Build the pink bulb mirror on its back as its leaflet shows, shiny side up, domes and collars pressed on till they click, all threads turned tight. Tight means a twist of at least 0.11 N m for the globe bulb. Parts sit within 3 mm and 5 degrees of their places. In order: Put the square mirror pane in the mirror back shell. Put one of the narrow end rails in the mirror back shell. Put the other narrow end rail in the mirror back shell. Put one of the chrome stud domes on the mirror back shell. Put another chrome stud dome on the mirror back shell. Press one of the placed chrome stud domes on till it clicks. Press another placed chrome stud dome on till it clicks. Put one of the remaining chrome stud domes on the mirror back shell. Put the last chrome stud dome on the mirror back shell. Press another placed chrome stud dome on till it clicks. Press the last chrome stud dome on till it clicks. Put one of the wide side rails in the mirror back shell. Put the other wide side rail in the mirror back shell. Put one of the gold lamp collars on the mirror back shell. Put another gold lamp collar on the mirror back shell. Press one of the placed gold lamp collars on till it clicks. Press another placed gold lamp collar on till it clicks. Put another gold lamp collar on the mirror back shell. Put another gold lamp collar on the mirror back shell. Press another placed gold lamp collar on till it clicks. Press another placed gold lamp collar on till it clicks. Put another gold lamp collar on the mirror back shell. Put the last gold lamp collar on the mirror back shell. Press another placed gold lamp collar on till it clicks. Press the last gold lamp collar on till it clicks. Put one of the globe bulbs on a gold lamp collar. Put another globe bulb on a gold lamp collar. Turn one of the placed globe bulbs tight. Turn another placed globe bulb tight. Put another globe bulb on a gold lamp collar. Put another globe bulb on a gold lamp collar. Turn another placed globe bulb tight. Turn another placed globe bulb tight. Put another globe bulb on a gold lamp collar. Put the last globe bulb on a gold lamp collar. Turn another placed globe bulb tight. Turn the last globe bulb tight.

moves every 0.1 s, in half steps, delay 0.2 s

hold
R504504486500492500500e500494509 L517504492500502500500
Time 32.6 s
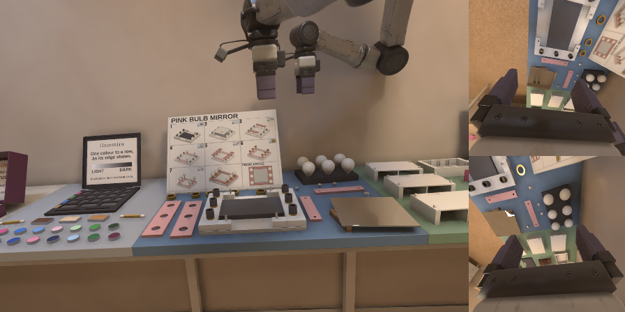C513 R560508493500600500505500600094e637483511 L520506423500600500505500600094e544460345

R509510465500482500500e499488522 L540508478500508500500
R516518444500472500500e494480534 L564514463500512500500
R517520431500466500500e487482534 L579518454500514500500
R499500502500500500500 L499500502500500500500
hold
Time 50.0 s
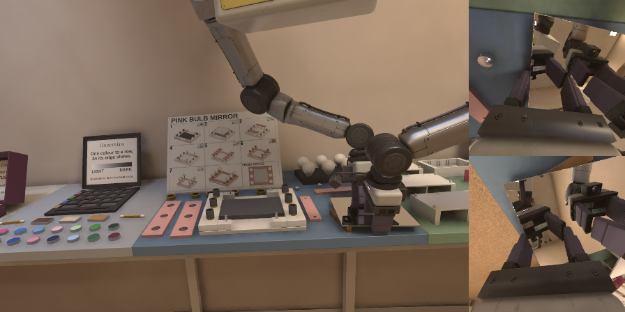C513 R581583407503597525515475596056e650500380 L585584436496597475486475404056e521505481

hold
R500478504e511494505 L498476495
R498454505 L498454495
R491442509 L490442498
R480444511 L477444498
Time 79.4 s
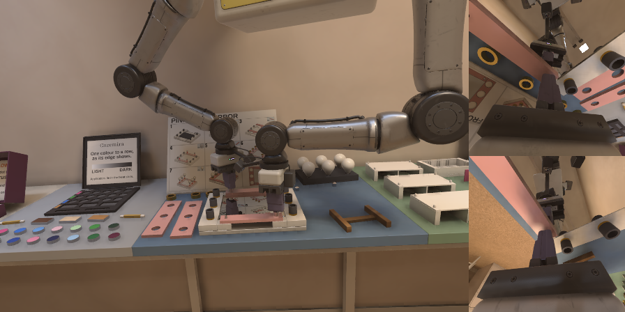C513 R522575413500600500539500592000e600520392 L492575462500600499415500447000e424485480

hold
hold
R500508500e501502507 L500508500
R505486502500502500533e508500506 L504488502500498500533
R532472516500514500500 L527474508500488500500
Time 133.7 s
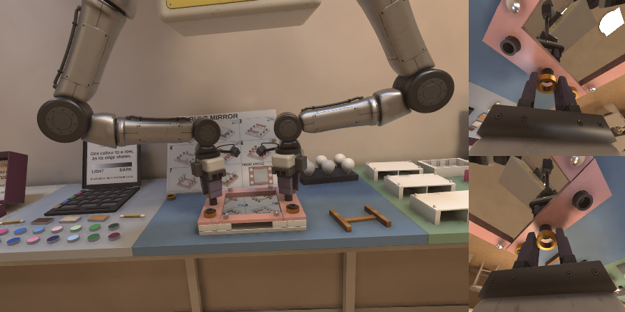C513 R534572437500600500561500579032e613508425 L480571439501600500553500415032e403508414

R500506500 L500506500
R500506500 L500506500
R500506500 L500506500
R500506500 L500506500
R500506500 L500506500
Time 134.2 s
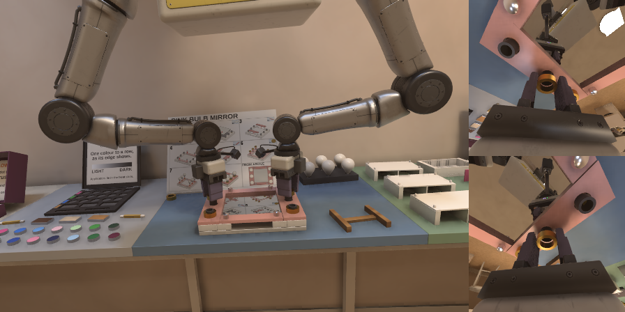C513 R533574437500600500561500579032e612508425 L480573439501600500553500415032e404508415

R500504500
L500502500
hold
hold
R500510500 L500510500
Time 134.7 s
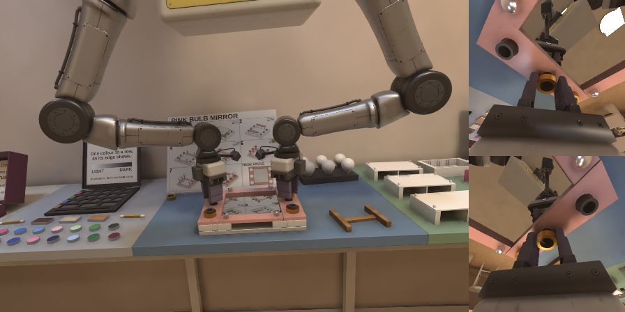C513 R533575437500600500561500579032e612509425 L480575439501600500553500415032e404508415

R500518500500500500510 L500518500500500500510
R500514500 L500514500
R500506500
hold
L500500500
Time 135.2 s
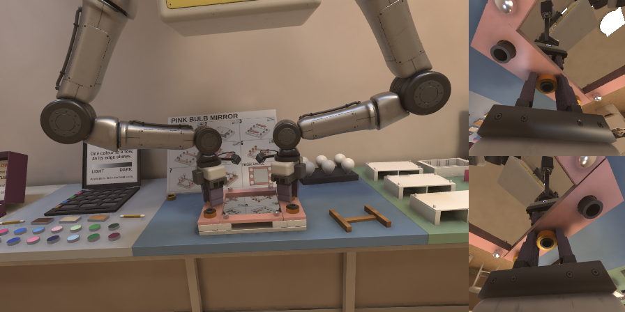C513 R534577437500600500561500579032e611509424 L480577439501600500553500415042e405509415

hold
R500498500 L500498500
R500486500 L500488500
R499476502 L500480500499500502500
R499482502 L500484500
hold
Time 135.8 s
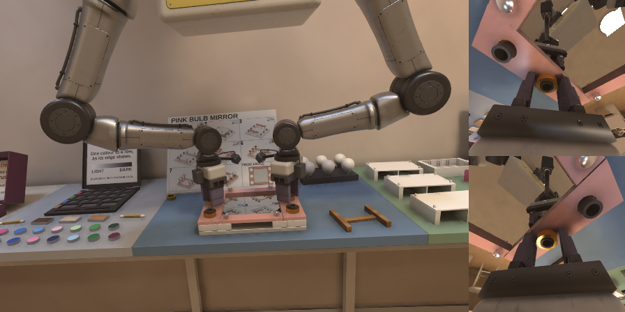C513 R533575437500600500561500579042e612509425 L480575439501600500553500415042e404508415

hold
R500500500500500500486 L500500500500500500486
hold
hold
hold
hold
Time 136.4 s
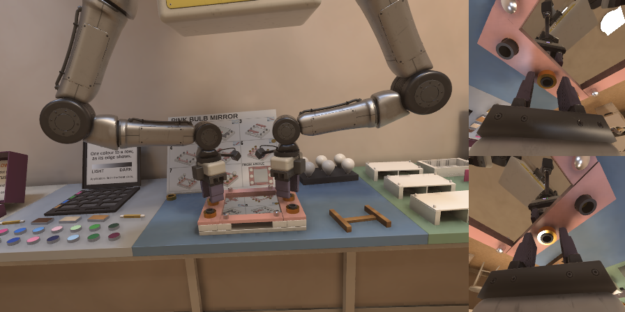C513 R533574437500600500561500579042e612509425 L480574439500600500553500415036e404508415

hold
R500502500
R500506500 L500506500
R500512500 L500514500
R501522498 L500522500
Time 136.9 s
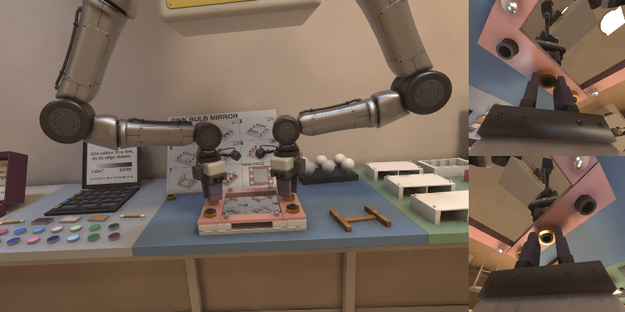C513 R533574437500600500561500579028e612509425 L480574439500600500553500415028e404508415

R501530498 L500530500
R501530498 L500530500
hold
hold
R501504498 L500504500
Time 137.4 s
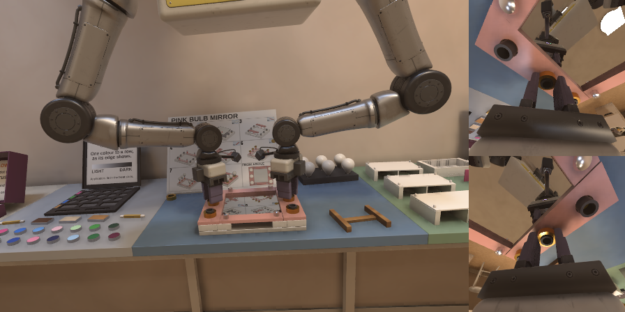C513 R533575437500600500561500579028e611508424 L480575439500600500553500415028e405508414

R499478502500502500524 L496482505500498500524
R486456516500510500500e495500511 L474470524500488500500
R468448534500520500500 L451470546500478500500
R448468554500528500500 L432490564500472500500
R438492560500534500500 L425506570500470500500
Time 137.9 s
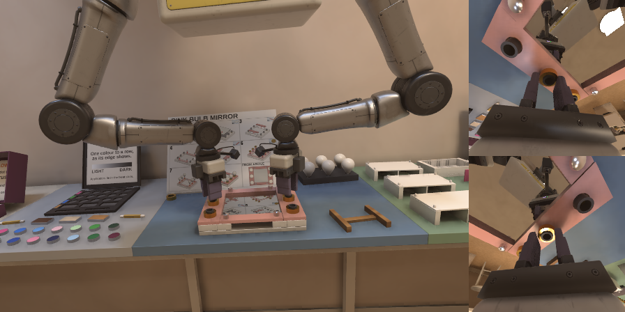C513 R532569439500600500565500576028e610510426 L477571442500600500558500418029e400506415

R435508568500536500500 L425514572500468500500e458472525
R434512571500534500500 L426514573500468500500
R433512573502534501500 L426514573500470500500
R433514569502534501500 L425516570500470500500
R433516567500534500500 L428516569502470501500
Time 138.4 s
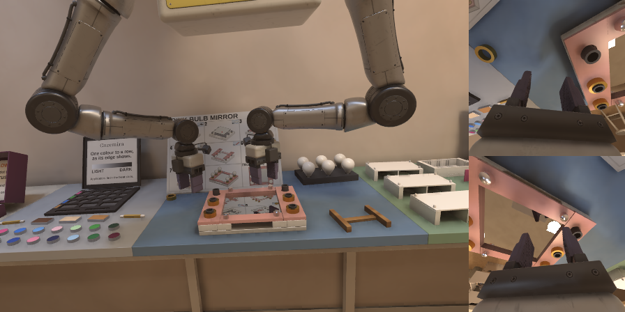C513 R515569456500600500585500553052e590516431 L457573461500600499578500438052e391500421

R435516568500534500500 L432514564502472501500
R439516565500534500500e423502531 L446512553500476500500
R446520557502532501500 L462508538500484500500
R463524540502526501500 L480504520500492500500
R480524522500518500500
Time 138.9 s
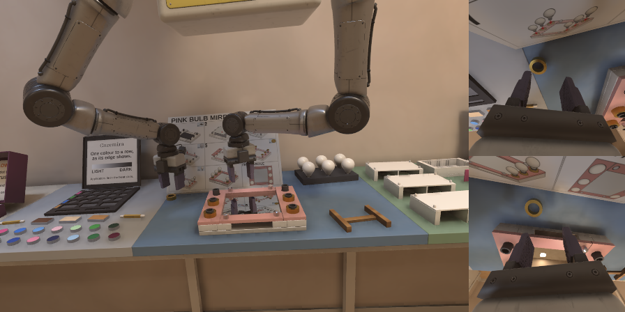C513 R498573474500600500597500523052e569518438 L440577477500600499591500459052e387497426

R492516508500510500500
hold
hold
hold
hold
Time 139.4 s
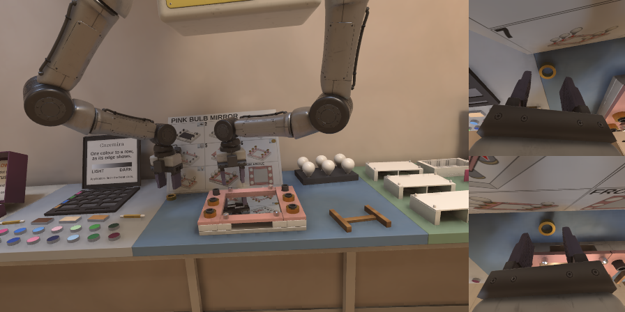C513 R494577478500600500599500512052e564518439 L439577479500600499592500461052e387497426

R500524500 L500524500
R501546498 L502546501503500499500
R502550496 L503550499
R499538497 L503538499
R498522499 L499522502
hold
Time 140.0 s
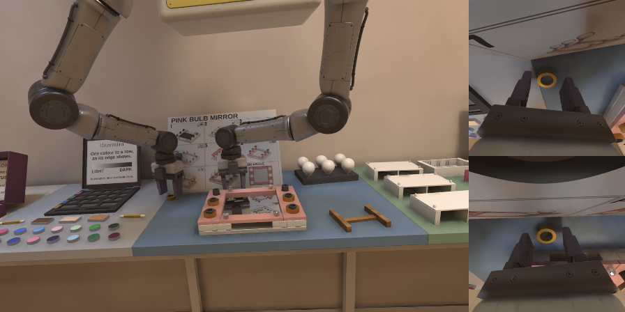C513 R494585478500600500599500512052e562518439 L439585479501600500592500461052e391500426

L500500500
R502500501500500500460 L500498500500500500460
R501500503500500500460 L500500500500500500460
R499500502500500500460 L500500500500500500460
hold
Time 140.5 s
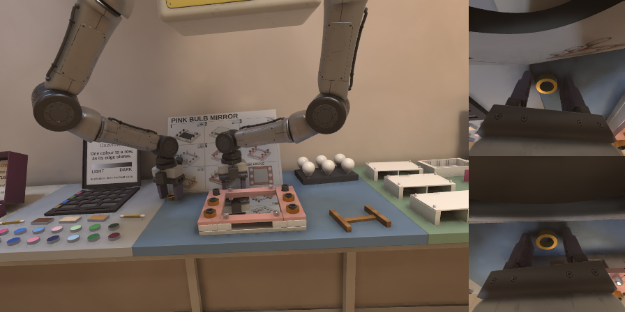C513 R494587478500600500599500512051e562518439 L439587479500600500592500461052e391500426

R500500500500500500460 L500500500500500500460
R500500500500500500467 L500500500500500500462
hold
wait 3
R500488500 L500490500
R503472499500498500500 L505476498500502500500
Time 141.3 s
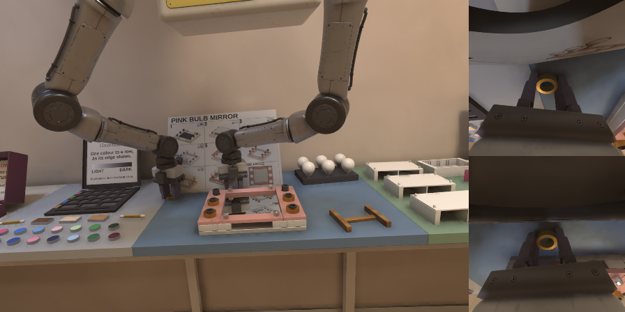C513 R494587478500600500599500512032e562518439 L439587479500600501592500461033e391500426

R509448495500490500500 L526462485500512500500
R517432490500482500500 L554456471500524500500
R537438481500474500500e557498503 L576460461500534500500
R552456472500468500500e571496503 L587468457499536502500
R563476467500466500500 L592474455499536502500
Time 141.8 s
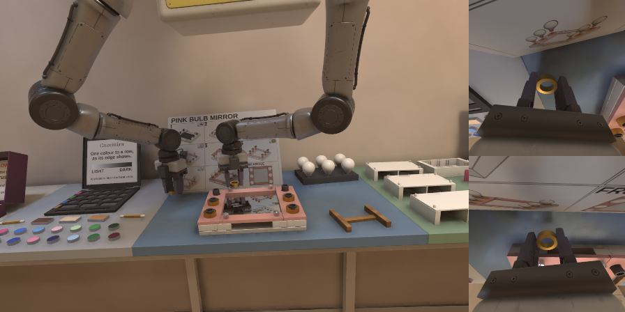C513 R496575477500600500598500521032e570518439 L447579475500600501587500450033e391500425

R567490462498466499500 L593476453498538499500
R569498463498466499500 L590478454498538499500
R566498464500464500500 L587478457500536500500
R569496463500466500500 L575480463500530500500
R567496462500466500500 L557486470500522500500
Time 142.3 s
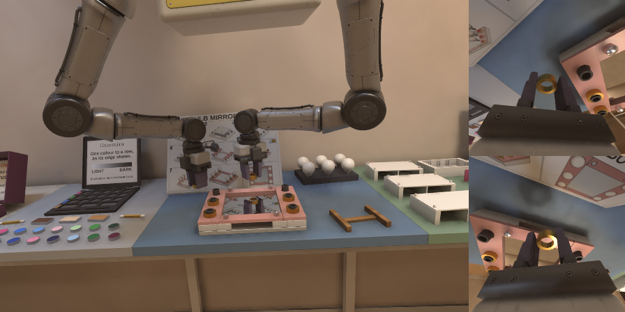C513 R513570467500600500587500550032e591515436 L471572463500600500564500423033e401507426

R565496465500466500500 L531502483500512500500
R563498467500466500500 L511516494
R554498471500472500500e556474501 L500514500
R540500478500480500500 L497506501
R521510487500488500500
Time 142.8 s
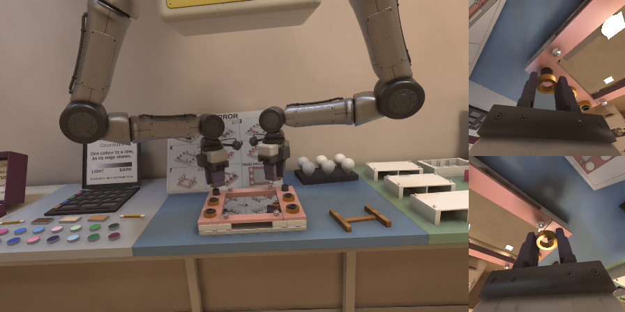C513 R531569458499600500567500575032e609509434 L481571458500600500553500415033e407510426

R507518494
R501514498
R500506500
hold
hold
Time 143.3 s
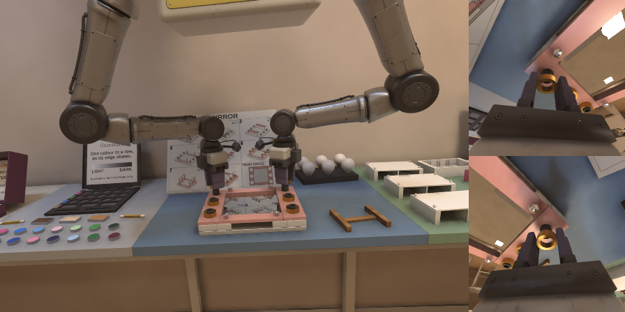C513 R535572455499600500561500579032e612507434 L481572458500600500553500415033e406510426

R496502500499500497500 L500502500
R496506500 L500506500499502497500
R496506500 L500508500
R498506499 L500506500
R500506500 L503506499
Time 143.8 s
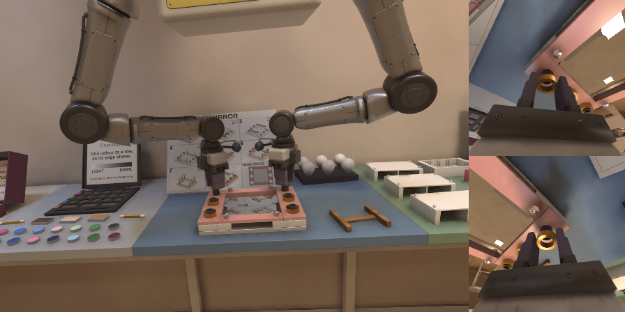C513 R534573456501600500561500579032e611508434 L481573458501600500553499415033e406510427

R500506500 L500506500
R500506500 L500506500
R500506500 L500506500
L500504500
hold
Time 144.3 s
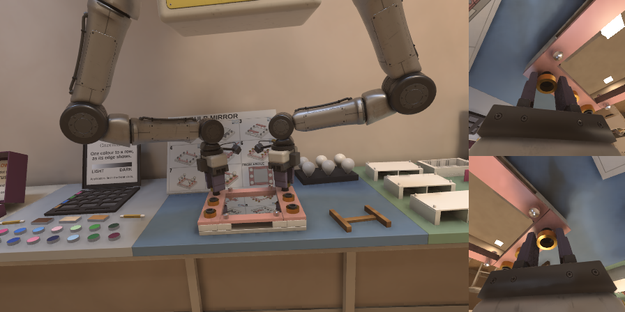C513 R534574455500600500561500579032e610508434 L481574458501600500553499415033e407510426

hold
hold
R500510500 L500510500
R500520500500500500510 L500518500500500500510
L501514498500500500509
R500504500
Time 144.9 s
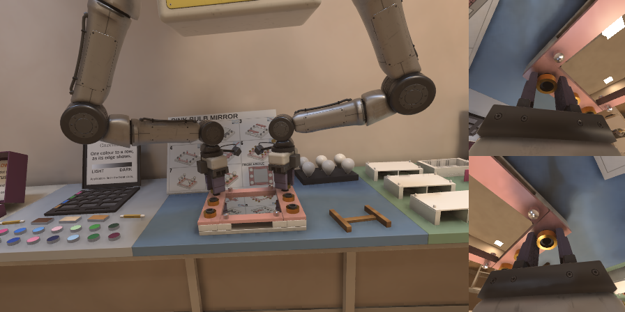C513 R534577455500600500561500579032e609509434 L481576458501600500553499415033e407511426

L500500500
L500498500
R500488500 L500488500
R502478501 L500480500499500502500
R502484501 L499484502
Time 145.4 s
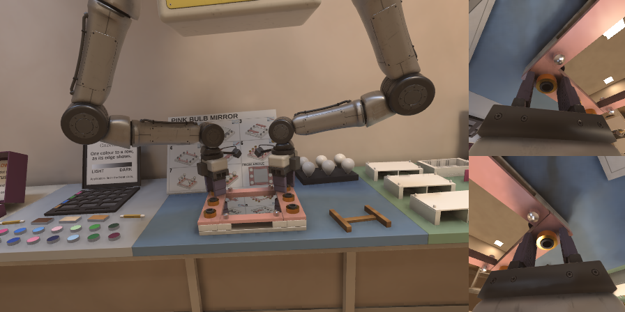C513 R534576455500600500561500579042e610509434 L481576457501600500553499415042e407511426

R500494500
hold
R498500499500500500486 L500500500500500500486
R500500500 L500500500
hold
hold
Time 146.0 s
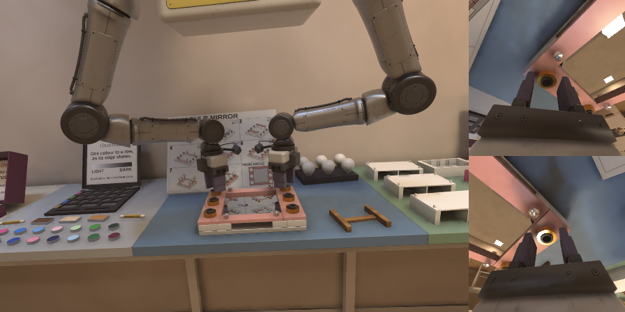C513 R534574455500600500561500579042e610508434 L481574458500600500553499415042e407510427

hold
hold
R500502500
R500506500 L500506500
R500512500 L500514500
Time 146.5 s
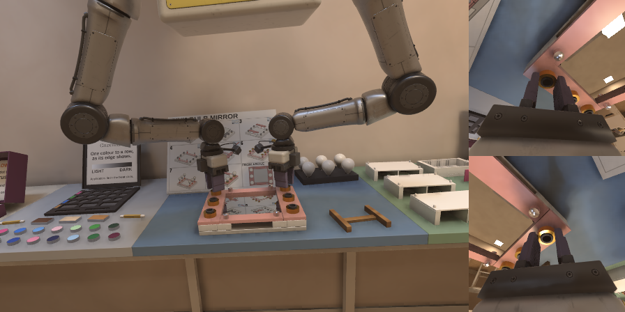C513 R534574455501600500561500579028e610508434 L481574458500600500553499415028e407510427

R500522500 L501522498
R500530500 L501528498
R500532500 L501530498
hold
hold
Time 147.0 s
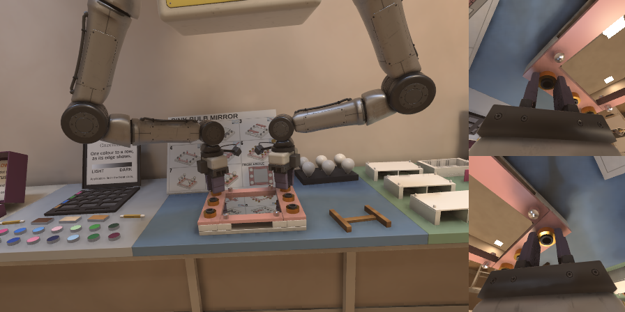C513 R534575456501600500561500579028e610508433 L481575458500600500553500415028e407510426

hold
R500502500 L501504498
R500472500 L501478498
R500444500 L501446498
R499428502e515484511 L500428500e485486509
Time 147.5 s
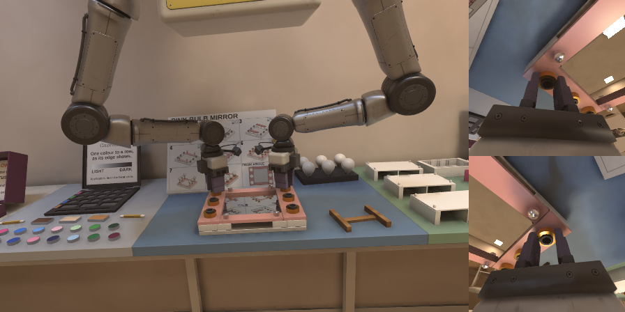C513 R534573455501600500561500579028e610509433 L481574457500600499553499415028e407511426

R499440502e510486511 L499436502
R500456500e508490508 L499454502
R501476498 L500476500
hold
hold
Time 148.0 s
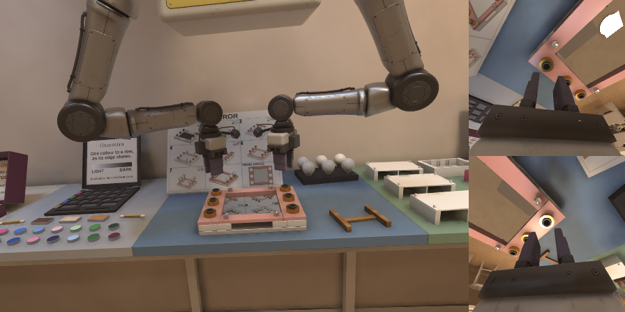C513 R534560455500600500561500579028e613506435 L481560457500600500553499415028e404509428

L500500500
B500499499
B500491493
B500476482
B500460471
B501449463
